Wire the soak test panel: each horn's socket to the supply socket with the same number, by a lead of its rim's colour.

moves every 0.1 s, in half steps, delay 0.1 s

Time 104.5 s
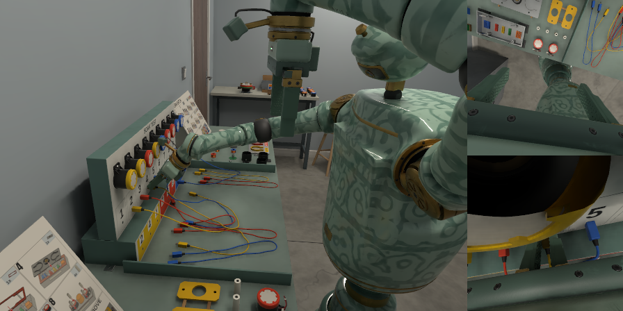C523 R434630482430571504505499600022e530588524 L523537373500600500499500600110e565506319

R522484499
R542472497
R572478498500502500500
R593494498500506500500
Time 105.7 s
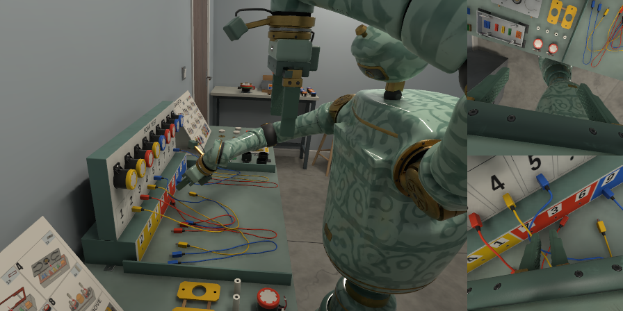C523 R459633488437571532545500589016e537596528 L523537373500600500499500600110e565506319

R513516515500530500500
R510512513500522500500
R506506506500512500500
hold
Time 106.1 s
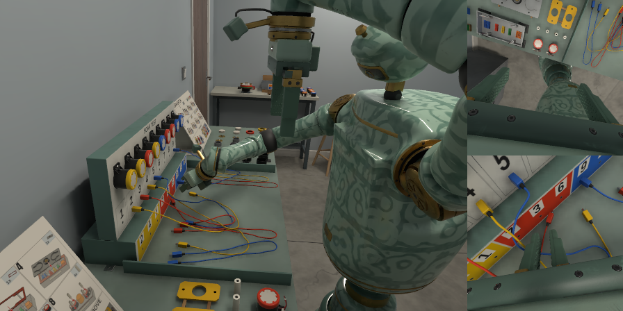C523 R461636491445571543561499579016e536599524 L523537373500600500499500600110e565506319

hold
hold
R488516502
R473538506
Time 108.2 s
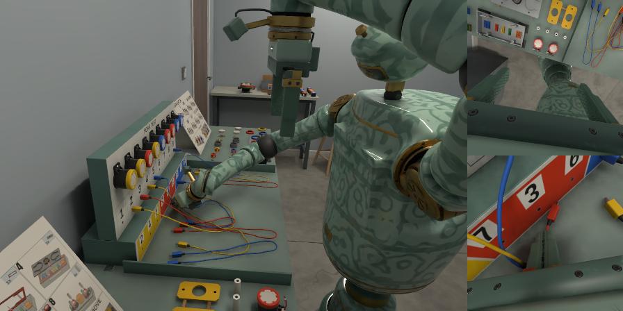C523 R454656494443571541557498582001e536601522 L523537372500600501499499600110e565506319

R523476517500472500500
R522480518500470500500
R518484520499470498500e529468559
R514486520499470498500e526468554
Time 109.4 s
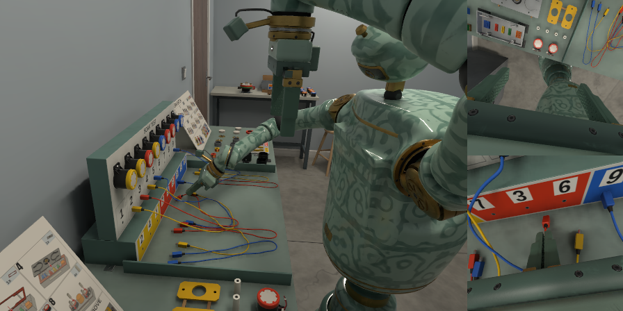C523 R462648507430572497494499600001e555585552 L523537373500600500499500600110e565506319

R511494519499470498500
R507496521500470500500
R506498522500470500500
R505500520500470500500
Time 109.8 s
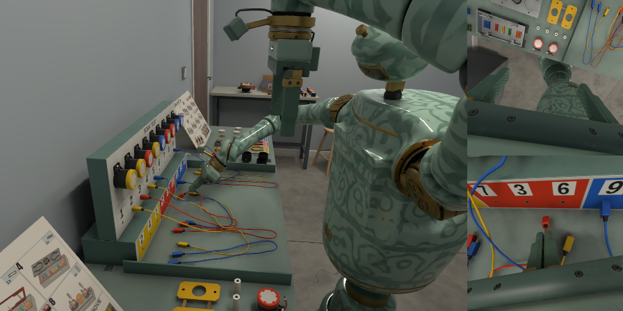C523 R464648511433572481473500596001e558580556 L523537373500600500499500600110e565506319

R505500520500470500500
R502508512500474500500
R500518504500482500500e486488496
R498532488500500500500e481508488
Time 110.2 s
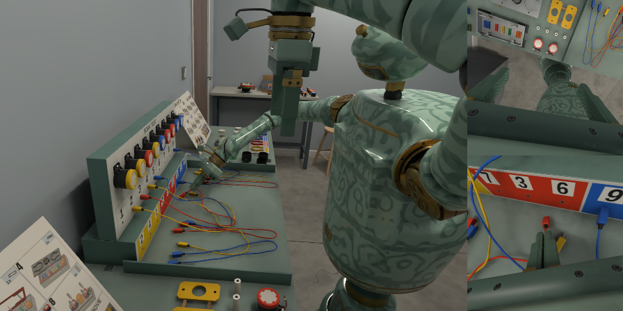C523 R464650514438572469456500590001e558576556 L523537373500600500499500600110e565506319

R494538478500516500500
R496532477500520500500
R497520486501516502500
hold
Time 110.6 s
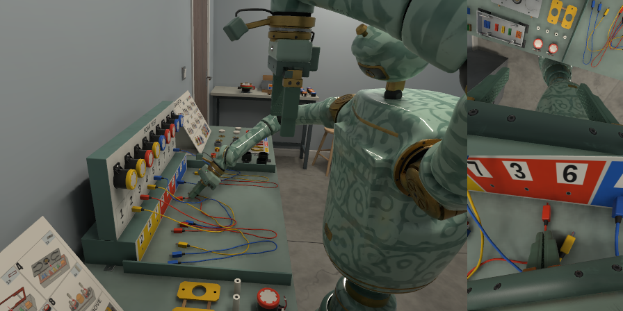C523 R463656510435572477467500594001e556582553 L523537373500600500499500600110e565506319

hold
R500498500
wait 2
R499502494
R496502489502500499521
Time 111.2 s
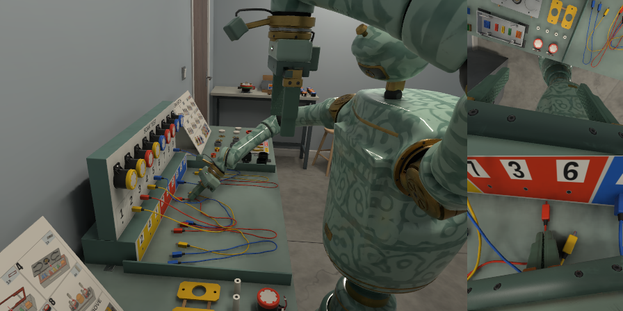C523 R463657510434572478468500595001e556583553 L523537373500600500499500600110e565506319

R497502490
hold
hold
hold
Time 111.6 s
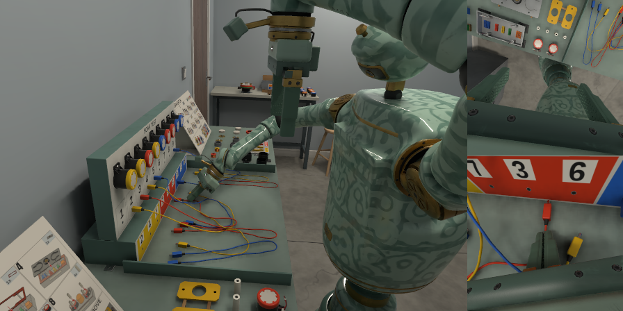C523 R463657508434572478468499595001e555583552 L523537373500600500499500600110e565506319

hold
hold
hold
hold
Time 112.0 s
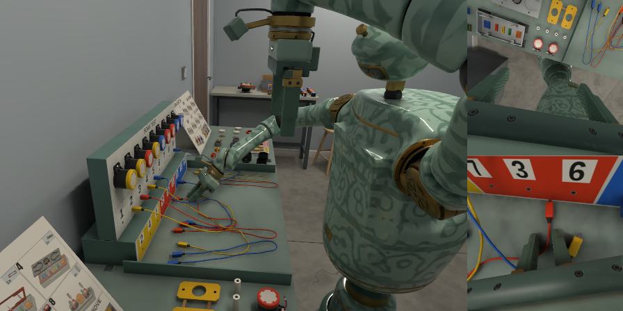C523 R463657508434572478468499595022e555583552 L523537373500600500499500600110e565506319

R495498503498510501500
R487496505499518503500
R484496504499522503500
R483496503500522500500
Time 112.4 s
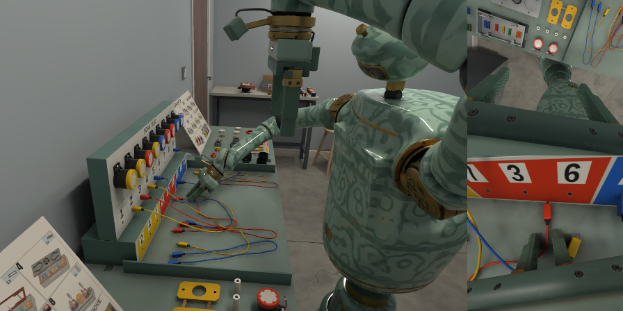C523 R461657509432571483475499597022e555586551 L523537373500600500499500600110e565506319

R483496503500518500500
R480498502500510500500
R477500499500504500500
R470500496
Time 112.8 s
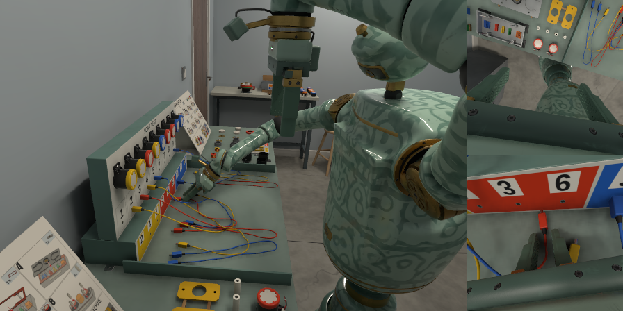C523 R457657509431572490486500599022e552588548 L523537373500600500499500600110e565506319

R469500494
R472500495
R485498497
hold
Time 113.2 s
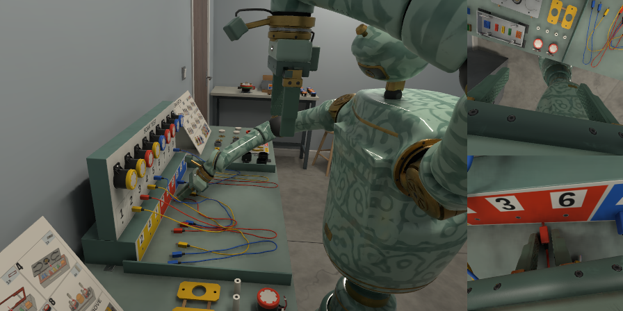C523 R451657508431572491486500599022e548589545 L523537373500600500499500600110e565506319

R500498500
R500500500501500502478
hold
hold
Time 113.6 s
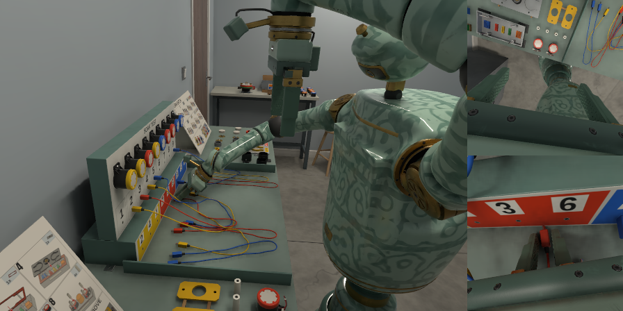C523 R451657508430571491486499599012e548589545 L523537373500600500499500600110e565506319

hold
R502496499
R510478497
R517458490500504500500e507478517
R516450472499514498500
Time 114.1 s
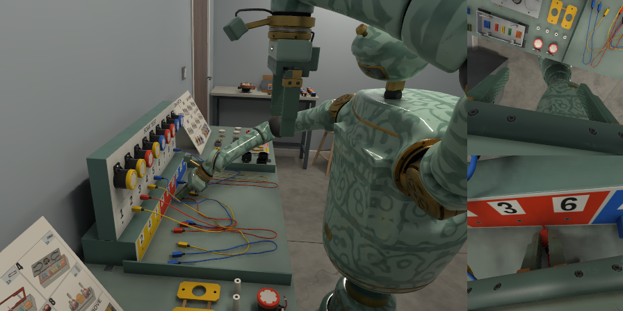C523 R452653507430571492487499599012e549587547 L523537373500600500499500600110e565506319

R509454458499524498500
R502466455500528500500
R499478466501522502500
R499488482500512500500
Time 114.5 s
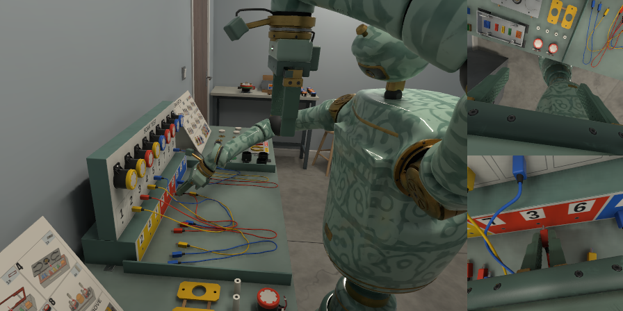C523 R453646500430571502502499600012e546588543 L523537372500600500499500600110e565506319

hold
hold
hold
R500516500500500504500
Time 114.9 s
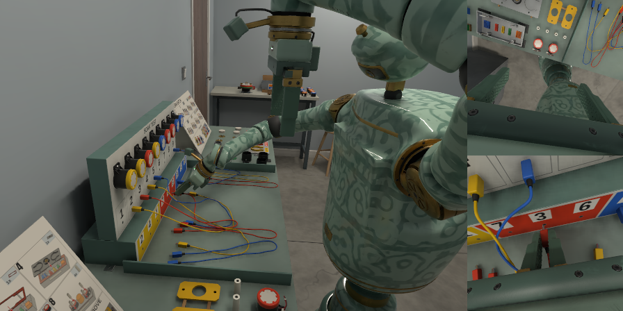C523 R453645499430572505506499600012e545588543 L523537373500600500499500600110e565506319

R497530499499500507500
R497532499501500506500
R495522498
R493514499
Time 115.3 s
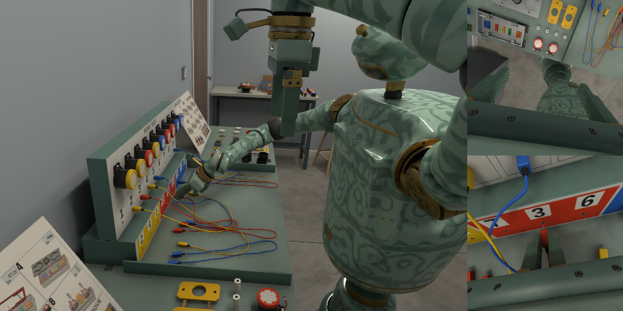C523 R453650499428569505506499600012e545592541 L523537373500600500499500600110e565506319

R491506500
R489502501
R485500502
R482498501
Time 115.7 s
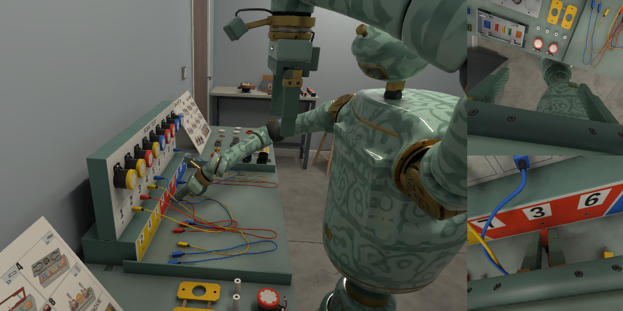C523 R450652499428569505506499600012e544592539 L523537373500600500499500600110e565506319

R479498500
R473498501
R474500503
R477500504499500503500
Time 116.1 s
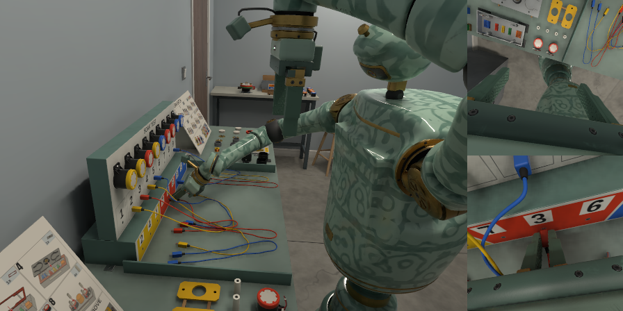C523 R448652499428570505506499600012e543592538 L524537373500600500499500600110e565506319

R485500502
R494500501
R503500501
R504500500
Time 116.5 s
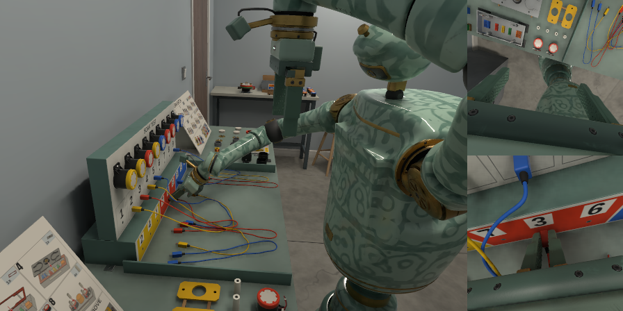C523 R448652499428570505506499600012e543592538 L523537373500600500499500600110e565506319

hold
hold
hold
R504500500500500500510
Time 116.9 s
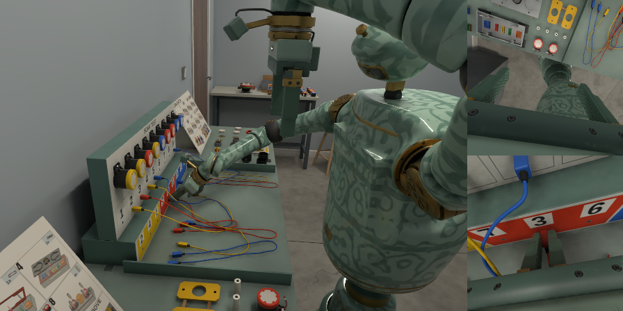C523 R448652499428569505506499600012e543593538 L523537373500600500499500600110e565506319

R504500500500500500509
hold
hold
R503494501
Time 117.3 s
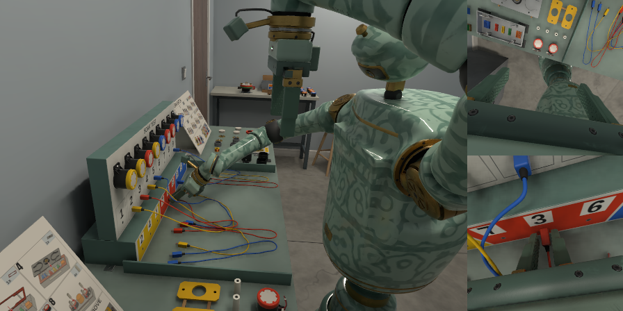C523 R448652499428569505506499600021e544593539 L523537373500600500499500600110e565506319

R516476500
R535456501e515474531
R556438510
R570432527
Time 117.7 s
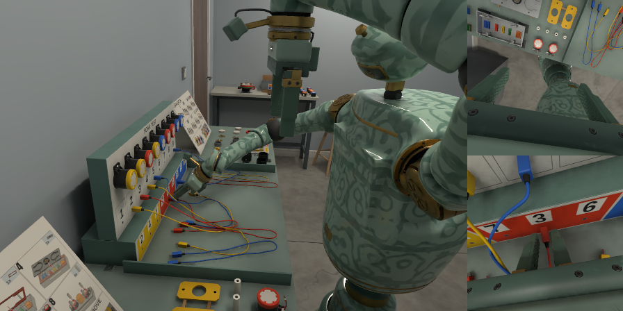C523 R455644500427569505506499600021e547588545 L523537373500600500499500600110e565506319

R572448554499498498500
R568470579500498496500
R562486593
R559494600501498497500
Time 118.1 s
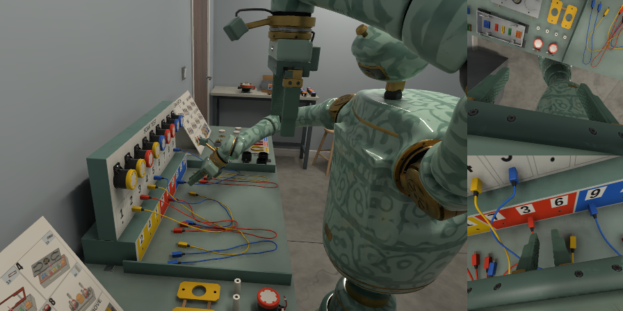C523 R467636511428570504505499600021e562579557 L523537373500600501499499600110e565506319

R557504601
R557510601499498498500
R554522596
R550530589499500498500
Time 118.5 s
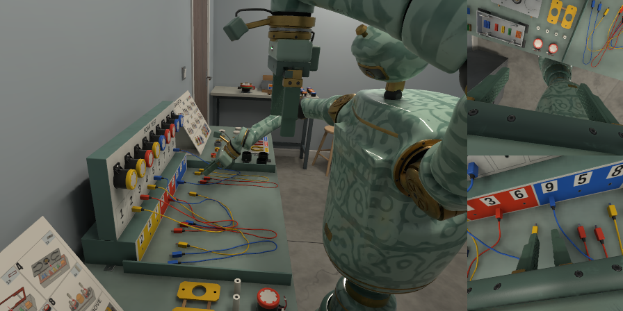C523 R479638532429571503504499600021e578570565 L523537373500600501499499600110e565506319

R540534571501500497500
R530528552
R517518530
hold
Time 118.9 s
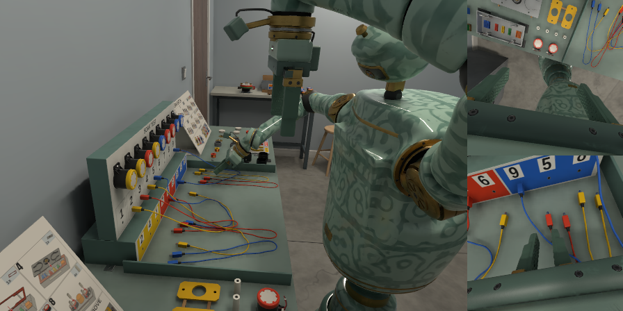C523 R487644546430571503503499600021e584567566 L523537373500600500499500600110e565506319

hold
hold
hold
R477514499
R454530501500502500500
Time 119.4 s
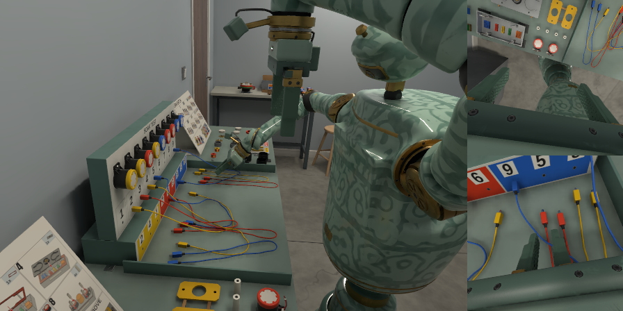C523 R487645547430572503504499600021e583568566 L523537373500600500499500600110e565506319

R438544501
R439548502500502500500
R452540500e452532481
R470528501
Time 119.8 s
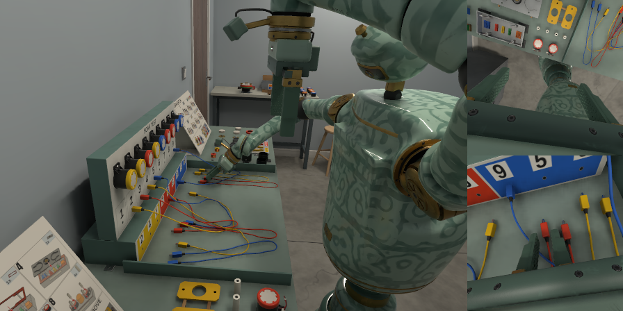C523 R474655547430572504505499600021e572577562 L523537373500600500499500600110e565506319

R485514502
hold
hold
R502498499500500500479
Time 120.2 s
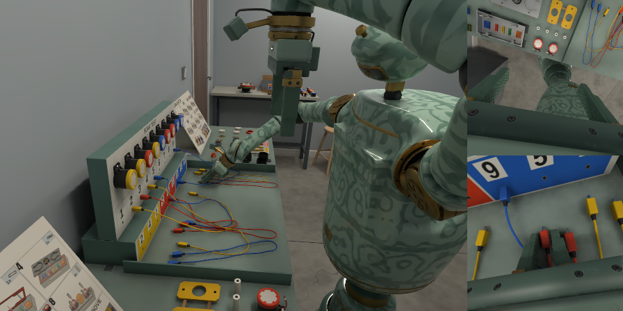C523 R472657547430572504505499600021e570578561 L523537373500600500499500600110e565506319

hold
hold
hold
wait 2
R518482499
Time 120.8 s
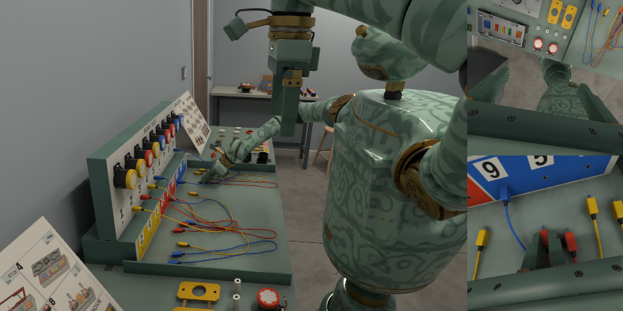C523 R472657547430572504505499600012e570578561 L523537373500600500499500600110e565506319

R533462497
R535438494
R520426486
R473432481
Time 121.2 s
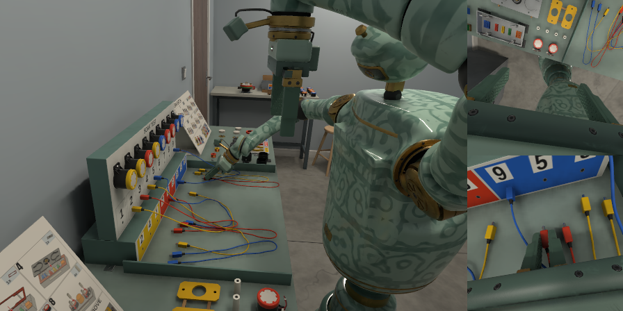C523 R477648546430571504505499600012e577572564 L523537373500600500499500600110e565506319

R428444474500502500500
R412452454
R425454432
R447458411
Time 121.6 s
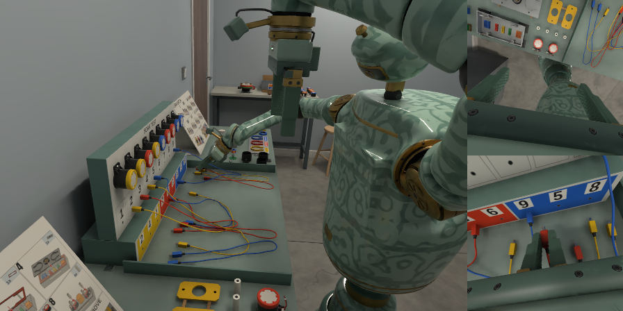C523 R464636538431572504506499600012e565575560 L523537373500600500499500600110e565506319

R461466403e438512468
R443476415e432512461
R422484439e423514449
R419494463e433512451
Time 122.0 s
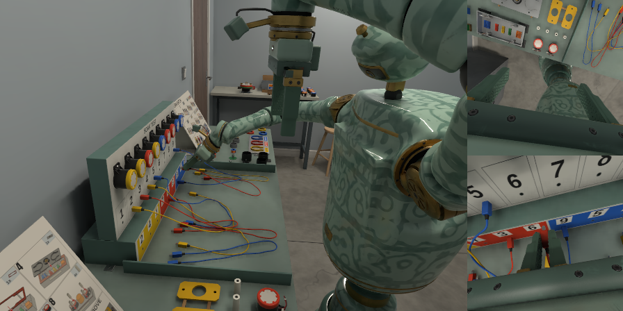C523 R452630520430572505506499600012e551578552 L523537373500600500499500600110e565506319

R436494484
R466498496
hold
R501500502
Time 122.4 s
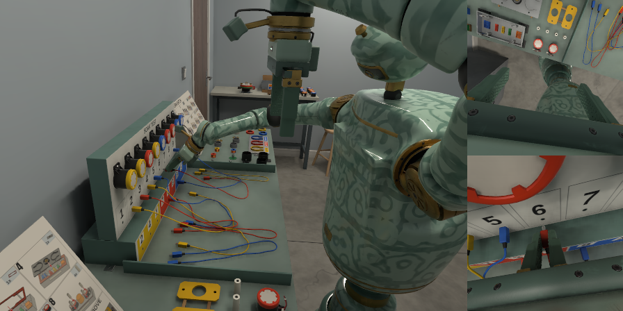C523 R441630517430572505506499600012e544578546 L523537373500600500499500600110e565506319

hold
hold
R494500501
R486502503
R481500504
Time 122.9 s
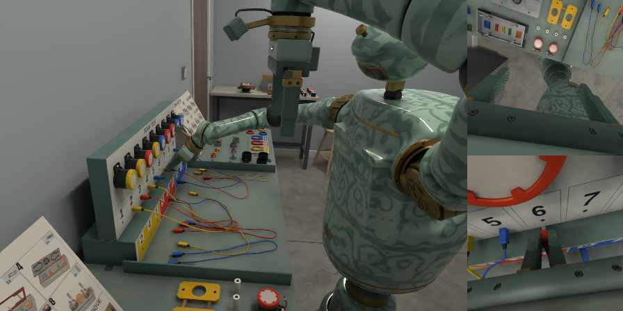C523 R440630517430572505506499600012e543579545 L523537373500600500499500600110e565506319

R482500501
R482498501
R480498502
R476498502
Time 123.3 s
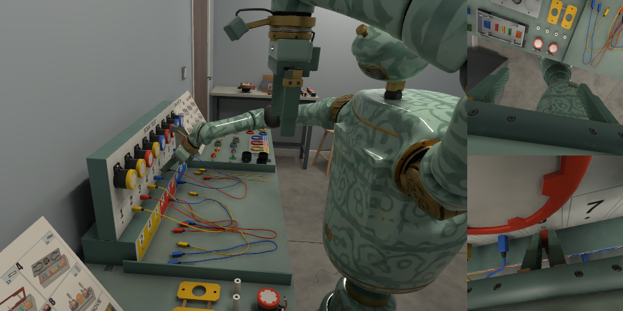C523 R437630517431572504505499600012e541579543 L523537373500600500499500600110e565506319

R474498503
R475500505
hold
R493498504
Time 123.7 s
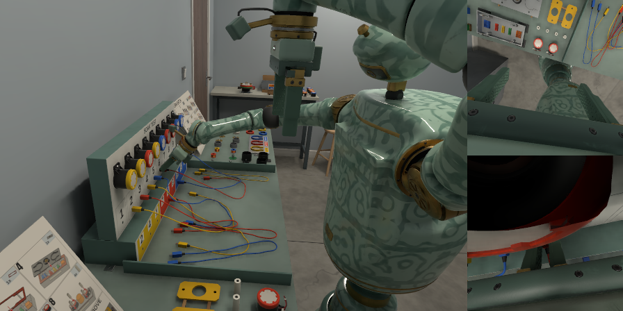C523 R436630517432573504506499600012e540579542 L524537372500600500499500600110e565506319

R503498501
R503498501500500504500
R503498501
hold
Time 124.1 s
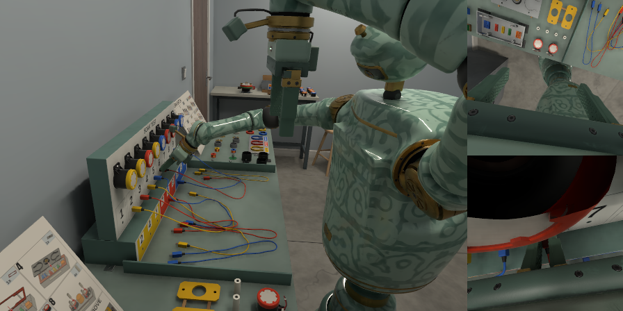C523 R436630517430571504505499600012e541579543 L523537373500600500499500600110e565506319

hold
hold
hold
R504498502
hold
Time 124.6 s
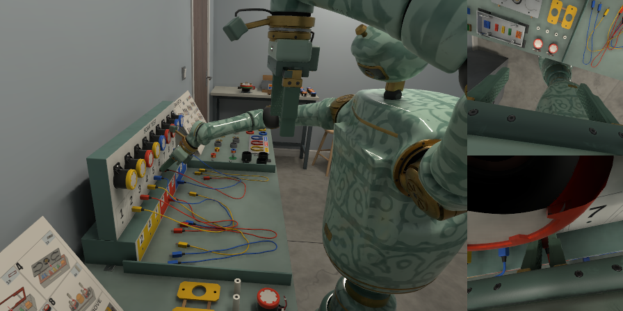C523 R436630517430571504505500600012e541579543 L523537372500600500499500600110e565506319

hold
R505496504500500500510
R505496504500500500509
hold
R502500499
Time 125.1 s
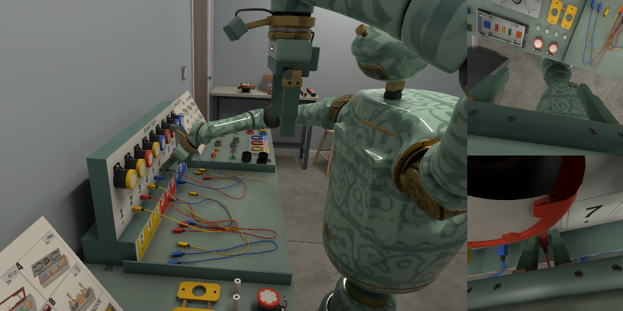C523 R437630518430571504505500600021e541579543 L523537373500600500499500600110e565506319

R512492498
R530478497
R559474494
R585486491
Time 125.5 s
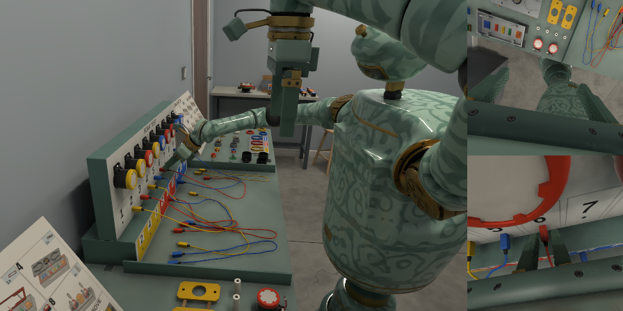C523 R445626517430571504505500600021e546578548 L523537373500600500499500600110e565506319

R594502474500502500500
R584514450500504500500
R569520424499508498500e501512497
R553522410499508498500e476520477
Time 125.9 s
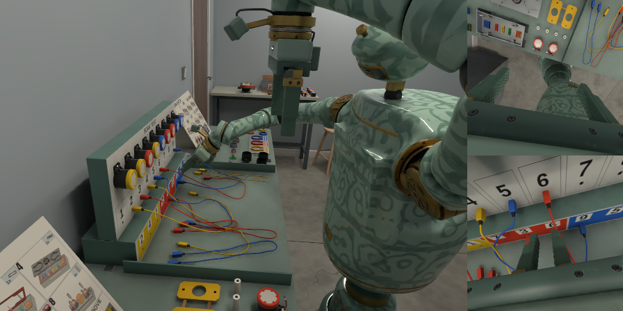C523 R460628508430571506509500600021e553578552 L523537373500600500499500600110e565506319

R544522404500508500500e464528465
R542524400502510499500
R541524403500510500500
R540528404499508498500
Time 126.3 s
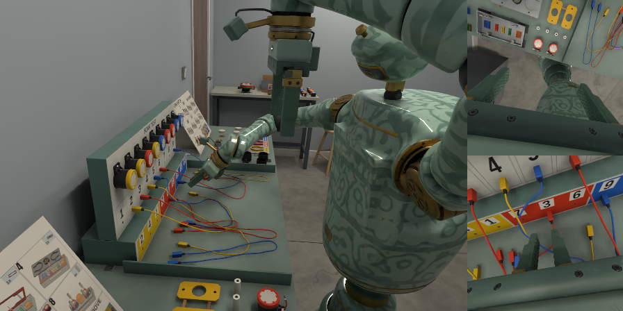C523 R469633488430571511515499599021e545586544 L523537373500600500499500600110e565506319

R539534407
R537538408500504500500e467546434
R532538419e474542439
R524532438e483534450
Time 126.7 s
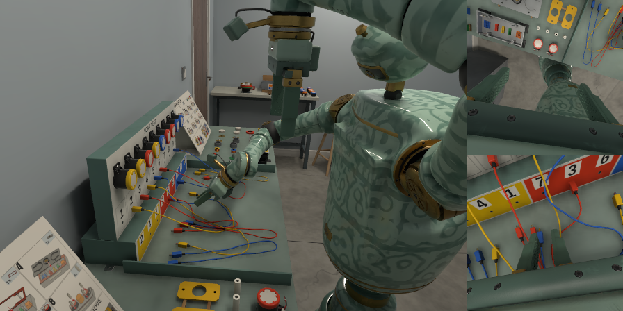C523 R476640469431571513519499598021e538595531 L523537373500600500499500600110e565506319

R517524461
R509510483
hold
hold
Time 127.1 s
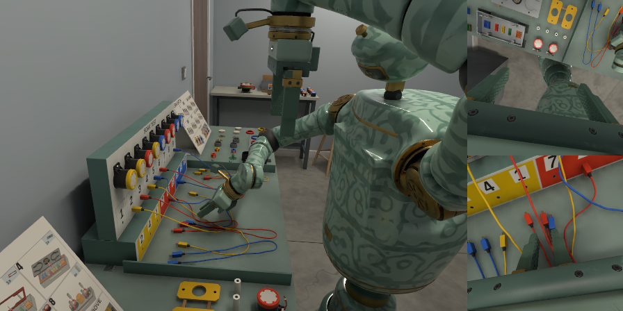C523 R479643464431571513518499598021e537598527 L523537373500600500499500600110e565506319

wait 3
R498500501
R497500499
hold
hold
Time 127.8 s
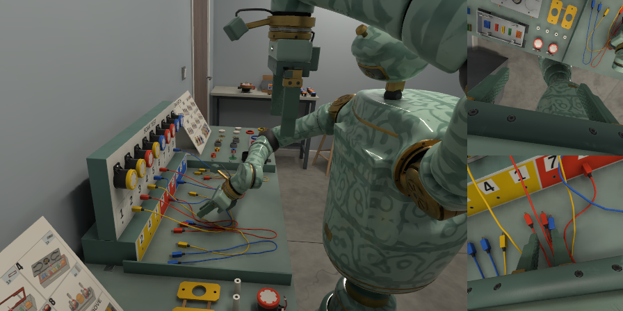C523 R478643464431571513518499598021e537598527 L523537373500600500499500600110e565506319

hold
R494498522500496500497
R483502542500492500500
R463514544500490500500
